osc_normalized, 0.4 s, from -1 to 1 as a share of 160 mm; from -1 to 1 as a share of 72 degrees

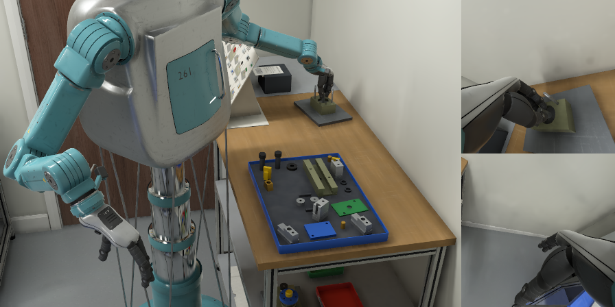R 287 -482 1093, 0 0 -100, 100 0 0, 96, tips 15 -12 123, 21 106 124, 4 106 125. L 135 751 927, 0 2 -100, -9 -100 -2, 4, tips 15 -37 125, 24 -55 125, 7 -55 126. Base. Camera 949 -1106 1888, -47 71 -52, 84 55 -1

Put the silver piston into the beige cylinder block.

[0.000, 0.000, 0.000, 0.000, 0.000, 0.000, -1.00, 0.000, 0.000, 0.000, 0.000, 0.000, 0.000, 0.000, 0.000, 0.000, 0.000, 0.000, 0.000, 0.000, 0.000, 0.000, 0.80, 0.000, 0.036, 0.006, 0.005, -0.038, 0.005, 0.000, -0.038, 0.006, 0.000, 0.000, 0.000]
